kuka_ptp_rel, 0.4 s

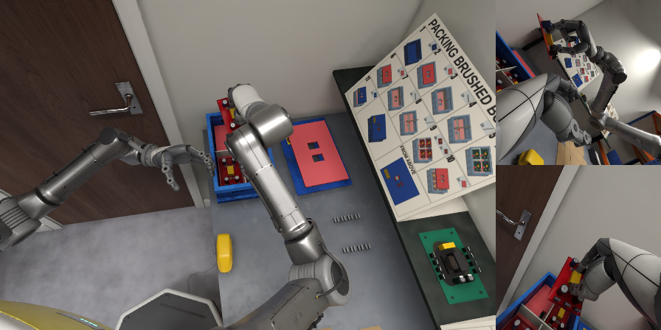R joints 33 35 -27 113 40 -61 17, 696 -129 1098, 27 26 -93, 77 53 37, 13, tips 15 30 134, 16 70 136, 7 48 68, -11 46 60. L joints 24 20 -29 97 120 -57 20, 485 -76 1077, -68 -71 18, -72 69 0, 81, tips 11 -3 134, 25 -99 136, 6 -100 136, -11 -100 132. Torso joints 853. Base. Camera 187 -297 1766, 47 12 -88, 25 -97 0

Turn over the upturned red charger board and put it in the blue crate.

R: PTP_REL {A1 3.79, A2 -8.08, A3 -7.53, A4 -13.99, A5 -9.54, A6 -4.27, A7 4.54}
R: GRIP(0.0)
R: SET_thumb({thumb_x -1.0, thumb_y 0.0, thumb_z 0.0})
L: PTP_REL {A1 -4.37, A2 5.67, A3 -4.78, A4 5.25, A5 -5.49, A6 -3.14, A7 -6.79}
L: GRIP(81.0)
